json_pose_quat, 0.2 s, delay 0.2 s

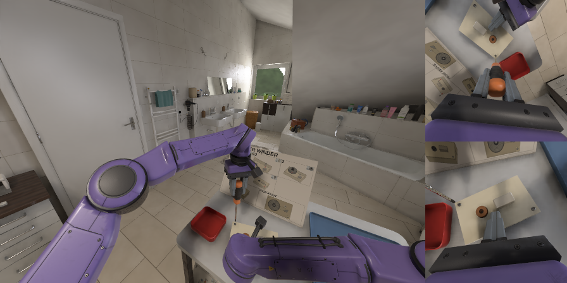R 490 -43 56, 64 -21 -74, -31 -95 0, 0. L 571 27 221, 0 0 -100, -43 90 0, 29. Base. Camera 139 21 588, 90 21 -38, 23 -97 0
{"right": {"position": [0.490, -0.043, 0.056], "rotation": [0.057, 0.920, -0.148, 0.358], "gripper": 0.000}, "left": {"position": [0.571, 0.027, 0.221], "rotation": [0.001, 0.218, -0.976, 0.000], "gripper": 0.029}, "base": [0.000, 0.000, 0.000]}

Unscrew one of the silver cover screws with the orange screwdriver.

{"right": {"position": [0.490, -0.043, 0.046], "rotation": [0.059, 0.922, -0.148, 0.352]}, "left": {"position": [0.574, 0.027, 0.213], "rotation": [0.001, 0.130, -0.992, 0.000], "gripper": 0.000}}
